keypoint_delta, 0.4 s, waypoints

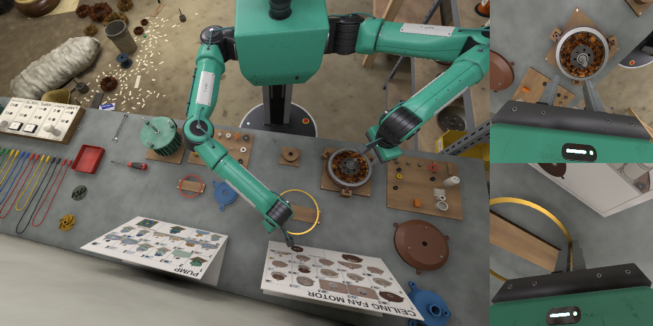R 17 992 142, 0 100 0, -84 -1 -54, 5. L 344 799 335, 0 100 0, -26 0 97, 43. Base. Camera 1810, -11 92 38, 99 12 0

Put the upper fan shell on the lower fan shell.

R551425524495501501507501502 L557492419540501567461501434 B500500500
